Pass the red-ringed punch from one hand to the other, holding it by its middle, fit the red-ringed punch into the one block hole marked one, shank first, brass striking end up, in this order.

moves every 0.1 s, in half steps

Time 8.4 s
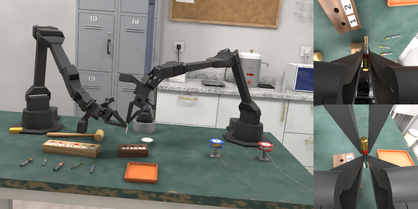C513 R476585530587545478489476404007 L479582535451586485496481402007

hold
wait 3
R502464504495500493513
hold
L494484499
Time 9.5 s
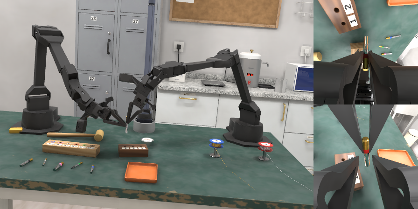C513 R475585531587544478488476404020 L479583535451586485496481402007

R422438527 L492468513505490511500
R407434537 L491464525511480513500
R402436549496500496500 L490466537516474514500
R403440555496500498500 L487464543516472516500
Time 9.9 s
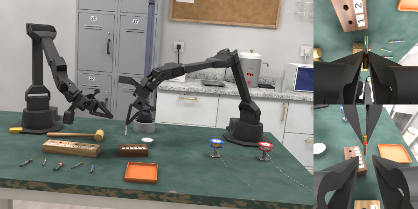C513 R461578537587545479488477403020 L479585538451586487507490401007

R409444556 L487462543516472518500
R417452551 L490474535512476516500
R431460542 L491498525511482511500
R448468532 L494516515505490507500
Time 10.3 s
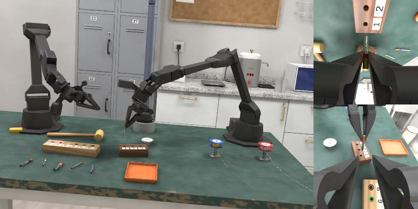C513 R449573544587545479488477403020 L477589543450586489520499402007

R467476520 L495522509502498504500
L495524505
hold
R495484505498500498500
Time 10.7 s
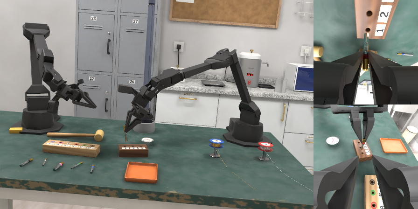C513 R446573546587545479488476404020 L477594543450586489521500402007

R498484504
hold
L496484500497502508500
L498470496496500518500
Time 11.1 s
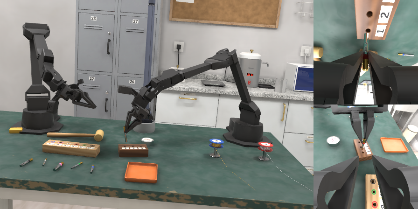C513 R446573546587545479488477403020 L477594544449585489520500402007

L499460492493500527500
L502448486492498535500
L502442484492498533500
L500458486
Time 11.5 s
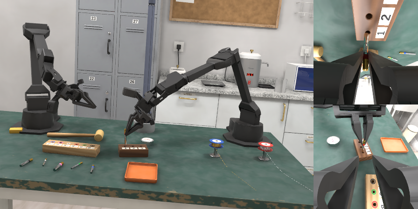C513 R446573546587545479488477403020 L478596543440579489519501402007

L499476490496496514500
L499484494
L499484494499498506500
hold
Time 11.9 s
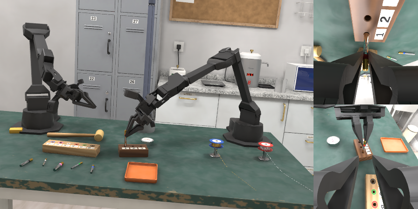C513 R446573546587545479488477403020 L478597543438578488520501402007

hold
hold
L500484496
hold
hold
L498484496498498504500
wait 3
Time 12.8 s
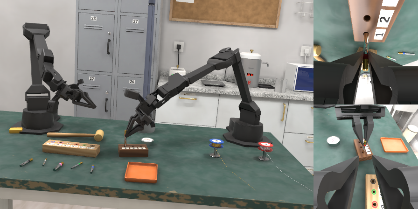C513 R446573546587545479488477403020 L478597542438577489520502402007

L496486498
L496488498
L496492498
L496496498
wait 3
L496466498497498506500
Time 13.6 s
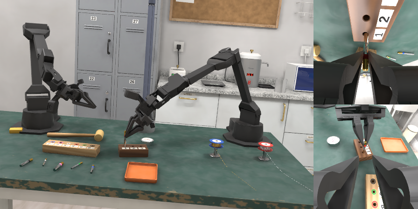C513 R446573546587545479488477403020 L477598542437577488521502402007

L495442495495498509500
L494438497
L496436502493500511500
hold
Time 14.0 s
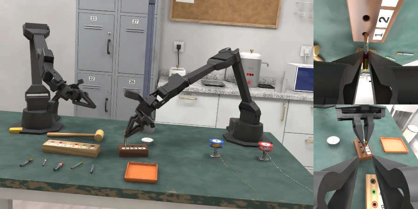C513 R446573546587545479488477403020 L478598542437577488522502402007

L496438504
hold
hold
L494442501
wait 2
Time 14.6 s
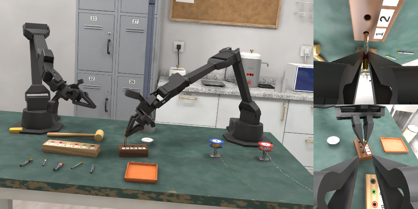C513 R446573546587545479488477403020 L478597542437576487522502402007

L494444499493502511500
L494446499491502509500
L494458499493500507500
L496472500497496506500
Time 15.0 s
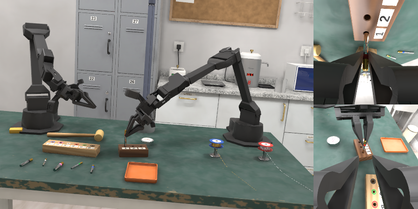C513 R446573546587545479488477403020 L478597542437576487521501402007

L496478502
L496484502
L496490500500498504500
L496492500
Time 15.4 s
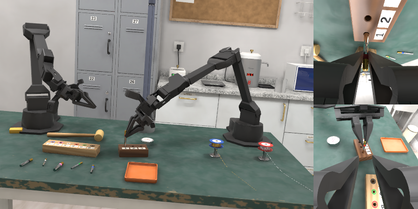C513 R446573546587545479488477403020 L478598542436576486523502403007

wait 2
L496490498
L496486498
hold
L496486498
L496492498
L496498498
L496506498
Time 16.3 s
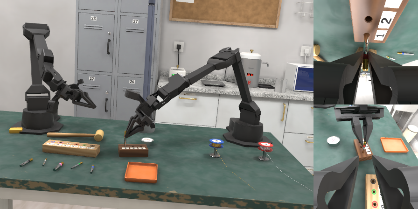C513 R446573546587545479488477403020 L478598543436576487523502403007

L498512498
L498516498
L498514498
L498508498
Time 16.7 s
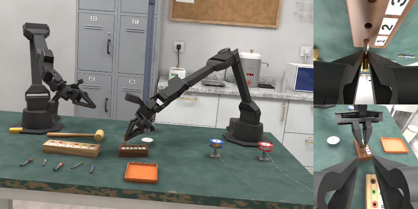C513 R446573546587545479488477403020 L477601543436576487522502403007

L498502498
hold
hold
L498492498498498502515
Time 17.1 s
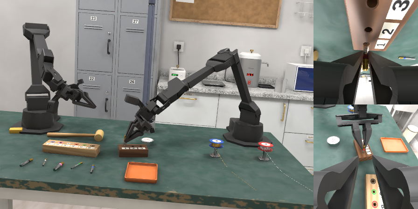C513 R446573546587545479488477403020 L477603542436576487522502403007

hold
hold
hold
L500486502
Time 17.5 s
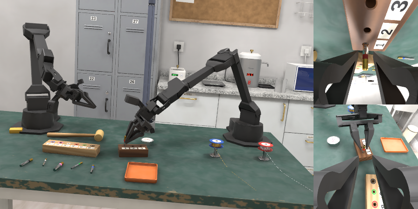C513 R446573546587545479488477403020 L478603542436576486523501403022

L510454503497500506500
L523418507
L539376511495500509500
L547340510
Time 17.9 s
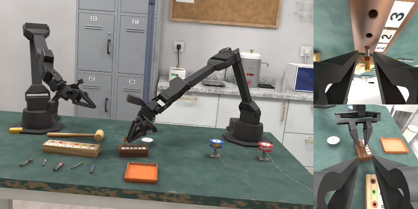C513 R446573546587545479488477403020 L481600544438577487523502403022

L545338507
L536354504493500511500
L522386501
hold
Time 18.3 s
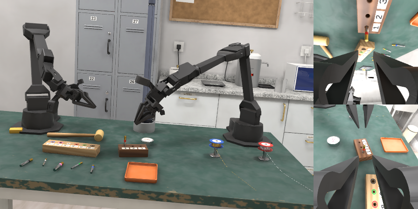C513 R446573546587545479488477403020 L486585545436575486523502403022

hold
hold
hold
hold
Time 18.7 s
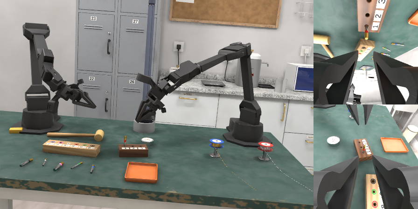C513 R446573546587545479488477403020 L487583545436576486522502403022

hold
hold
hold
hold
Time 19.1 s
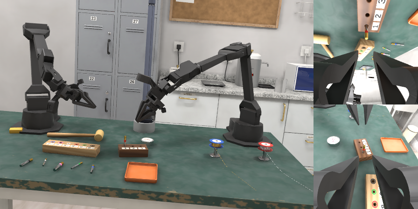C513 R446573546587545479488477403020 L487583545436576486522502403022

hold
hold
hold
L500448496
hold
hold
hold
hold
hold
hold
hold
hold
hold
L500448498
done
